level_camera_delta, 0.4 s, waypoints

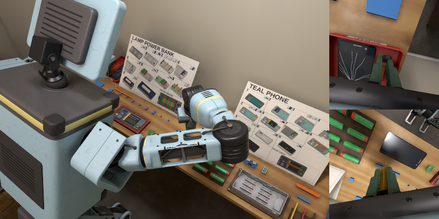R 101 937 724, 0 100 1, -100 0 -8, 13. L -350 1057 1257, -3 100 -4, -81 0 58, 11. Base. Camera 1075, -1 75 67, 100 1 0

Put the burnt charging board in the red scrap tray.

R500500500500500500487 L500500500500500500515 B500500500
